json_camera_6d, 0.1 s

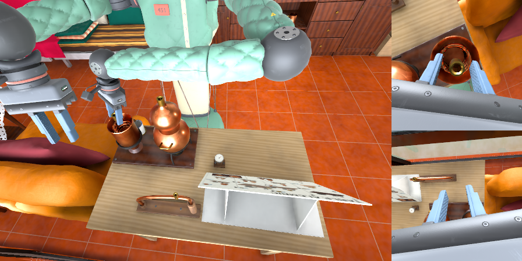R -295 13 415, 9 83 56, -100 9 3, 34. L -306 -50 710, -13 74 66, -73 -52 45, 51. Camera 762, -8 -58 -81
{"right": {"position": [-0.295, 0.013, 0.415], "rotation": [0.024, 0.558, -0.830, -0.995, 0.090, 0.033], "gripper": 0.034}, "left": {"position": [-0.306, -0.050, 0.710], "rotation": [-0.675, 0.417, -0.609, -0.726, -0.523, 0.446], "gripper": 0.051}}

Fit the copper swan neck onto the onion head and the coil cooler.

{"right": {"position": [-0.295, 0.013, 0.414], "rotation": [0.024, 0.558, -0.830, -0.995, 0.090, 0.032], "gripper": 0.034}, "left": {"position": [-0.306, -0.052, 0.708], "rotation": [-0.675, 0.417, -0.609, -0.726, -0.524, 0.445], "gripper": 0.051}}
